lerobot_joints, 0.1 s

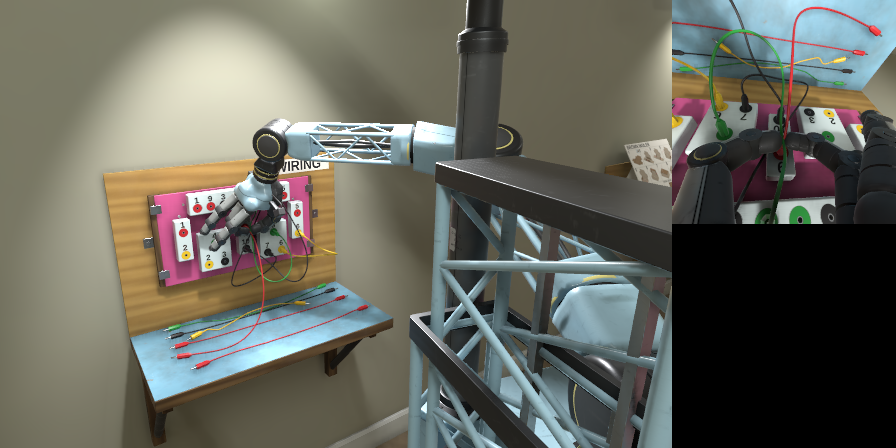R joints -75 63 83 73 -75 67 -51, -306 834 981, -23 39 -89, -93 -36 8, 1, tips 0 -14 157, 30 106 171, 0 11 159, -30 106 170. Torso joints 337. Base. Camera -418 -308 1342, 28 91 -29, 95 -30 -1
{"j1.pos": -75.0, "j2.pos": 63.4, "j3.pos": 83.0, "j4.pos": 73.3, "j5.pos": -74.8, "j6.pos": 67.1, "j7.pos": -50.6, "grip.pos": 1, "thumb_x.pos": 0.0, "thumb_y.pos": -14.2, "thumb_z.pos": 156.9, "index_x.pos": 30.3, "index_y.pos": 106.0, "index_z.pos": 171.1, "middle_x.pos": 0.0, "middle_y.pos": 10.5, "middle_z.pos": 159.3, "ring_x.pos": -30.3, "ring_y.pos": 106.4, "ring_z.pos": 170.2, "t1.pos": 337.5, "forward.pos": 0.0, "left.pos": 0.0, "turn_left.pos": 0.0}

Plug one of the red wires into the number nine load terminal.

{"j1.pos": -76.3, "j2.pos": 63.9, "j3.pos": 82.6, "j4.pos": 71.0, "j5.pos": -74.6, "j6.pos": 67.6, "j7.pos": -51.8, "grip.pos": 0, "thumb_x.pos": 0.0, "thumb_y.pos": 0.3, "thumb_z.pos": 148.6, "index_x.pos": 30.3, "index_y.pos": 101.8, "index_z.pos": 173.5, "middle_x.pos": 0.0, "middle_y.pos": -14.7, "middle_z.pos": 143.5, "ring_x.pos": -30.3, "ring_y.pos": 98.3, "ring_z.pos": 174.8, "t1.pos": 337.4, "forward.pos": 0.0, "left.pos": 0.0, "turn_left.pos": 0.0}
